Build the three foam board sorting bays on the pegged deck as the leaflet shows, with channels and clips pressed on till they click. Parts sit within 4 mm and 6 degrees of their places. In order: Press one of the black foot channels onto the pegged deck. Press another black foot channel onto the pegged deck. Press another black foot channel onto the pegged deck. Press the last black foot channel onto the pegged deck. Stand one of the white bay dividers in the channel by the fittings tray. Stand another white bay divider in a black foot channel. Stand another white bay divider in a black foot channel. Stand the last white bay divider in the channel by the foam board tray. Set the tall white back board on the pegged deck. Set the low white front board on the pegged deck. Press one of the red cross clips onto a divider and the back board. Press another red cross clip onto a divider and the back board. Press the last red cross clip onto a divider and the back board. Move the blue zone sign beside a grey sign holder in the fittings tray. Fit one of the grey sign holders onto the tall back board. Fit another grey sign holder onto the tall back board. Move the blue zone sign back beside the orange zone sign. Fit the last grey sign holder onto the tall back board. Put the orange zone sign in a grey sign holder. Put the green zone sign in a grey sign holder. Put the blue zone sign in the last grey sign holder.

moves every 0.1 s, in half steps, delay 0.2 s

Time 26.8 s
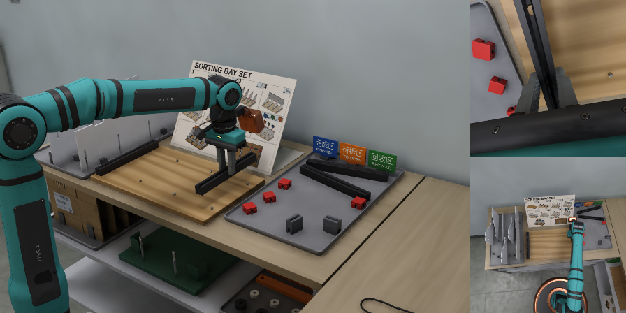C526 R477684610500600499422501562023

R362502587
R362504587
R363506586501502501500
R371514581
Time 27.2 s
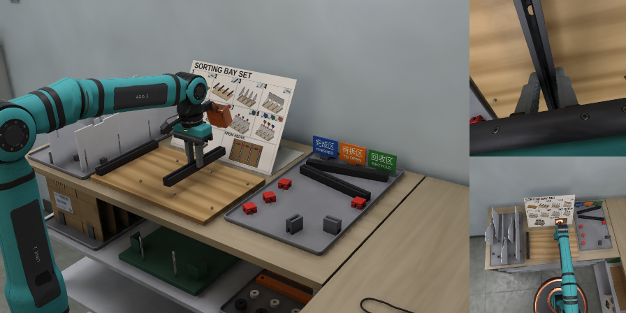C526 R454685625501600499422501562023

R382520573
R408520557
R435514539
R465506522
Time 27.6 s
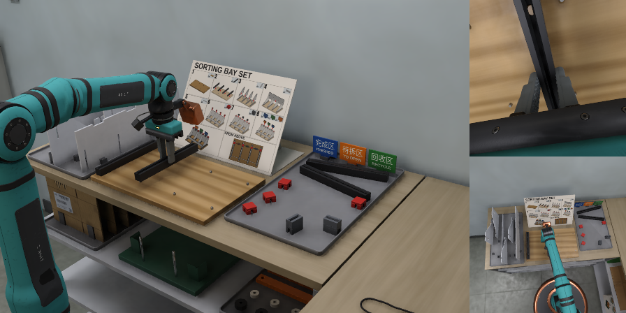C526 R433688639501600499422501563023

R484502509
hold
hold
hold
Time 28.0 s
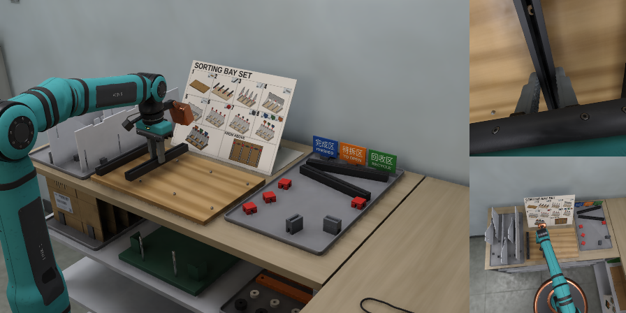C526 R426690643500600500422500563023

hold
hold
R500498497
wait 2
R501506499
R503516497
R503524497
R501524499
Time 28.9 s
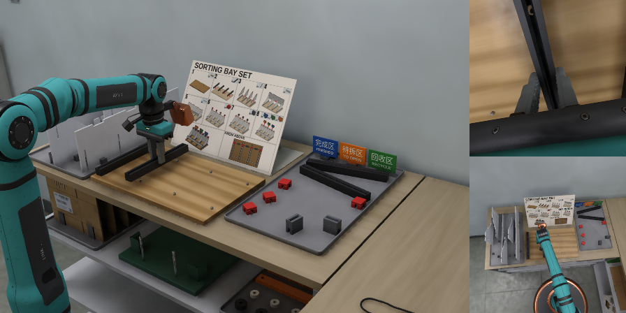C526 R427690643500600500422500563023

R499522499
R499520499
R500514497
hold
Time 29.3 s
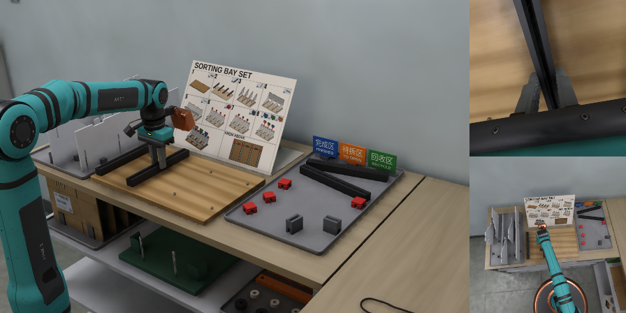C526 R427695643500600500422500563023

hold
R500504500
R500502500500500500514
hold
hold
